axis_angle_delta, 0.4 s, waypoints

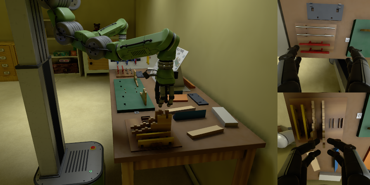R 527 -481 911, 0 0 -100, -2 100 0, 18, tips 19 -17 146, 18 17 146, -18 17 146, -18 -17 147. L 422 358 928, 0 0 -100, 1 -100 0, 126, tips 18 74 147, 18 -74 147, -18 -74 147, -18 74 147. Base. Camera 307 -1208 1259, 14 92 -37, 99 -15 0

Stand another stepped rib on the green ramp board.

right position: 0.1 -0.1 -4.0; rotation: -0.47 -0.10 -0.88 0.6; gripper: 1.8; thumb: 0.0 0.0 0.0; index: 0.0 0.1 0.0; middle: 0.0 0.0 0.0; ring: 0.0 0.0 0.0
left position: 0.0 0.0 0.0; rotation: -0.97 -0.22 0.01 0.1
base: 0.0 0.0 0.0
